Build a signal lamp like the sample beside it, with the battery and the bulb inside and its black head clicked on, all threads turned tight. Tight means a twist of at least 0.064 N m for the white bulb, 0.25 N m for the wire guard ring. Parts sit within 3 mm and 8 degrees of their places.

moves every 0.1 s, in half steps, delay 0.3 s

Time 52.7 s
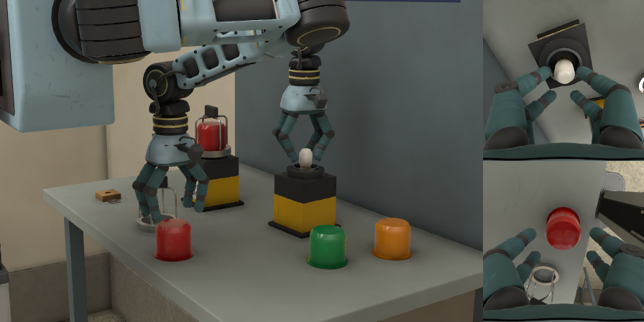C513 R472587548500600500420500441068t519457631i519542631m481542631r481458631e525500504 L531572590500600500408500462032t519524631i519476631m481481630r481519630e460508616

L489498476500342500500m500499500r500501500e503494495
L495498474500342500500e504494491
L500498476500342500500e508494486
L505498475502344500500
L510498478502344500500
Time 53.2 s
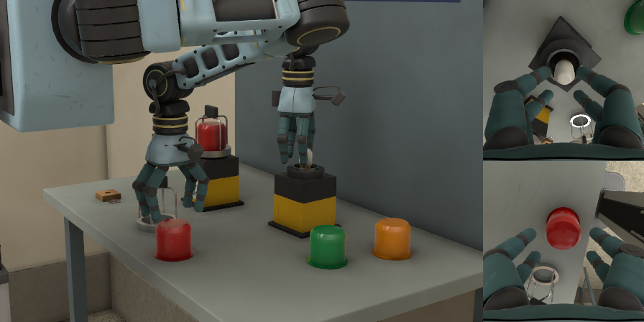C513 R472587548500600500420500441068t519457631i519542631m481542631r481458631e525500504 L529572587500600500484500401032t519524631i519476631m481477631r481523631e459507617

L515500481500342500500
L517500485500342500500
L521500490500342500500
L521498494500344500500
L520498500502344500500
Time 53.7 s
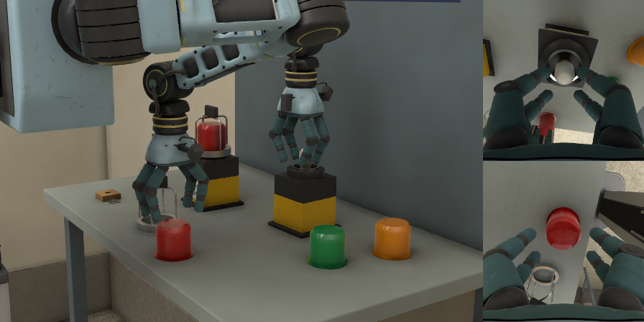C513 R472587548500600500420500441068t519457631i519542631m481542631r481458631e525500504 L530572582500600500578500437032t519524631i519476631m481477631r481523631e461506614

L520498507502344498500
L518500511502344498500
L517500515500342498500
L513498518500342500500
L508498521500344500500
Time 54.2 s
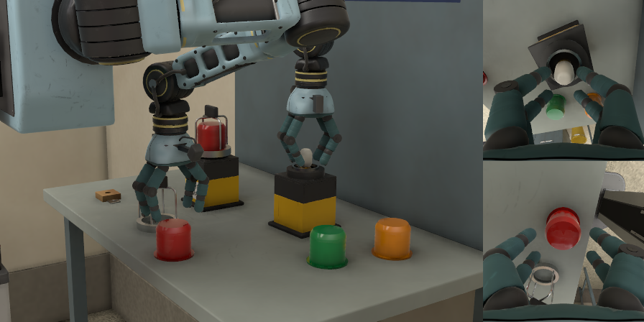C513 R472587548500600500420500441068t519457631i519542631m481542631r481458631e525500504 L535572582499600500593501536032t519524631i519476631m481477631r481523631e463507608

L504498524500344500500
L498498525500344500500
L494498523500346498500
L490498522500360500500
L489498516500382500500
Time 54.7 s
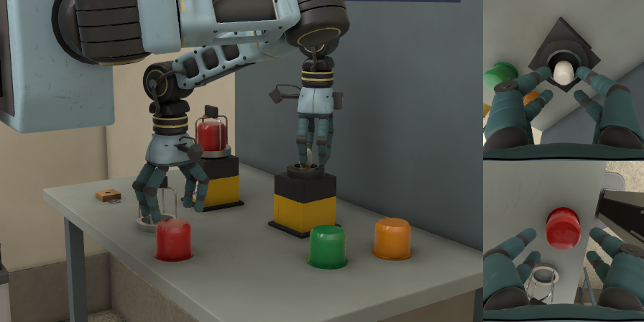C513 R472587548500600500420500441068t519457631i519542631m481542631r481458631e525500504 L538572585500600500515500599032t519524631i519476631m481477631r481523631e464507606

L490498510500420500500
hold
hold
hold
hold
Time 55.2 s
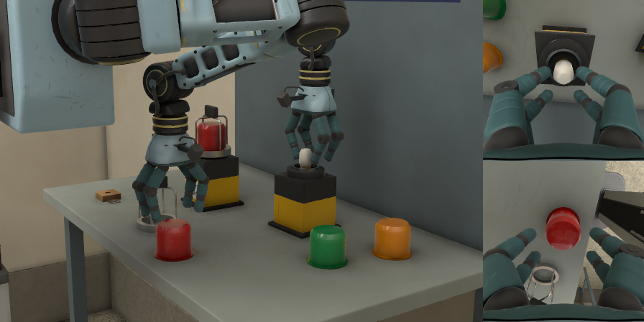C513 R472587548500600500420500441068t519457631i519542631m481542631r481458631e525500504 L537572589500600500437500578032t519524631i519476631m481477631r481523631e463507609

hold
Lt500494500i500506500m500505500r500494500
Lt500489500i500511500r500490500
Lt500493500i500505500m500505500r500495500
Lt499500500i500501500m500505500r500495500
Li500500499m500505500r500497500
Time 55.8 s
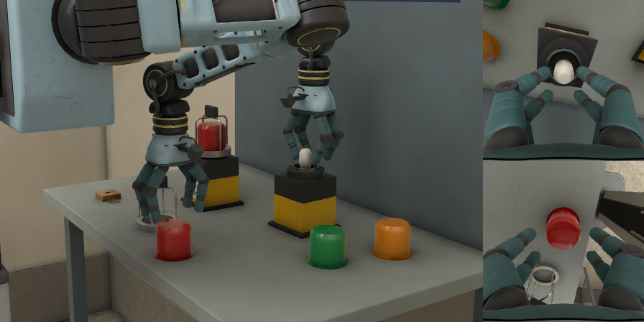C513 R472587548500600500420500441068t519457631i519542631m481542631r481458631e525500504 L536572589500600500428500569030t519523631i519477631m481478631r481522631e463507609

L498500498500504500500t500497499i500504499m500501500r500498500
L499500496500526500500t500490497i500512496m500508496r500491496
L502500491500556500500t500485495i500520493m500516493r500484493
L503500485500594500500t500483493i500525489m500520490r500480490
L505500481500622500500m500514493r500486492
